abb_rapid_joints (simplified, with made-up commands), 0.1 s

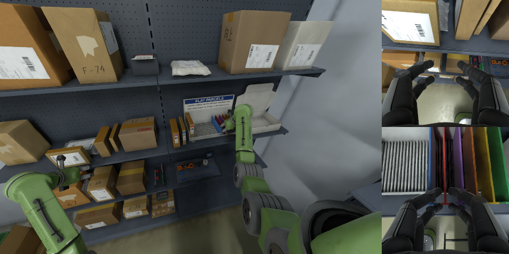R joints 23 47 7 67 48 -114 109, 725 -415 1104, 50 -1 -86, -1 -100 1, 10, tips 19 -13 146, 18 13 146, -18 13 147, -18 -14 147. L joints 31 10 24 100 58 -116 109, 593 410 1095, 68 3 -73, 4 -100 0, 45, tips 18 30 147, 18 -31 147, -18 -31 147, -18 31 147. Torso joints 789. Base. Head -14 37. Camera 118 -20 1650, 77 -19 -60, -24 -97 0
T_ROB_R: MoveAbsJ [22.7,47.3,7.0,67.4,48.4,-114.0,108.6], v10, fine, tool0;
T_ROB_R: g_MoveTo 9.8;
T_ROB_R: Set_thumb [18.5,-13.3,146.4];
T_ROB_R: Set_index [18.4,12.6,146.2];
T_ROB_R: Set_middle [-18.4,13.5,146.7];
T_ROB_R: Set_ring [-18.4,-13.6,146.8];
T_ROB_L: MoveAbsJ [31.2,10.2,23.9,100.4,58.3,-116.4,109.0], v10, fine, tool0;
T_ROB_L: g_MoveTo 45.2;
T_ROB_L: Set_thumb [18.4,30.4,146.6];
T_ROB_L: Set_index [18.4,-30.7,146.6];
T_ROB_L: Set_middle [-18.4,-30.7,146.6];
T_ROB_L: Set_ring [-18.4,30.7,146.6];
Set_torso [789.4];
Set_base [0.0,0.0,0.0];
Set_head [-13.6,37.1];

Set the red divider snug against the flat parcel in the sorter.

T_ROB_R: MoveAbsJ [22.7,47.4,6.7,67.1,48.4,-113.7,108.4], v30, fine, tool0;
T_ROB_R: g_MoveTo 2.6;
T_ROB_R: Set_thumb [18.5,-8.3,146.4];
T_ROB_R: Set_index [18.4,8.6,146.2];
T_ROB_R: Set_middle [-18.4,8.5,146.7];
T_ROB_R: Set_ring [-18.4,-7.6,146.8];
T_ROB_L: MoveAbsJ [31.1,10.3,23.9,100.4,58.2,-116.5,109.0], v10, fine, tool0;
T_ROB_L: g_MoveTo 45.3;
T_ROB_L: Set_thumb [18.4,30.3,147.0];
T_ROB_L: Set_index [18.4,-31.0,146.7];
T_ROB_L: Set_middle [-18.4,-31.0,146.7];
T_ROB_L: Set_ring [-18.4,31.0,146.7];
Set_base [0.1,0.0,0.0];
